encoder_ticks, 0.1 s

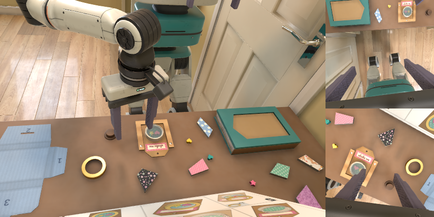R joints 85 38 -76 80 -96 100 29, 540 -233 81, 0 1 -100, 23 -97 -1, 74. L joints 134 17 -90 97 -47 97 -97, 319 20 310, 0 0 -100, 0 -100 0, 128. Torso joints 285. Camera 869 -306 509, -64 28 -71, 26 96 13
3010,2478,1184,2964,959,3183,2372,74,3568,2240,1028,3152,1516,3153,946,128,285

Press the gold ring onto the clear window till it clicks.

3015,2501,1182,2872,947,3174,2257,74,3568,2240,1028,3152,1516,3153,946,128,285
